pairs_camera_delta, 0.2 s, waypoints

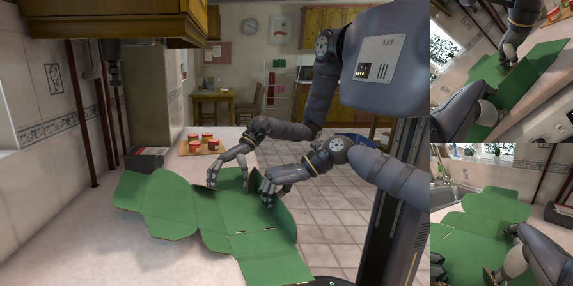R 48 127 740, -2 98 -21, -99 -5 -14, 88, tips 15 1 124, 21 101 125, 4 107 123, -12 109 121, -28 106 101. L 151 159 671, -27 91 32, 96 29 -3, 0, tips 15 -41 123, 20 -55 124, 4 -50 125, -12 -47 120, -27 -51 109. Base. Camera 1305, -1 -95 -32

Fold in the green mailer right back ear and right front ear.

R: position x=-3 y=+2 z=+0 rotation rx=+0.0 ry=+0.1 rz=-0.3 grip=-8 thumb thumb_x=+1 thumb_y=+3 thumb_z=+3 index index_x=+0 index_y=-2 index_z=+2 middle middle_x=+0 middle_y=-4 middle_z=+3 ring ring_x=+0 ring_y=+1 ring_z=+0 little little_x=+0 little_y=+0 little_z=-1 | L: position x=-3 y=+10 z=+5 rotation rx=+0.0 ry=+0.3 rz=-0.5 thumb thumb_x=+4 thumb_y=-28 thumb_z=-14 index index_x=-1 index_y=+15 index_z=-7 middle middle_x=+1 middle_y=+7 middle_z=-4 ring ring_x=+0 ring_y=+2 ring_z=-1 little little_x=+0 little_y=+0 little_z=+0 | base forward=+0 left=+0 turn_left=+0.0
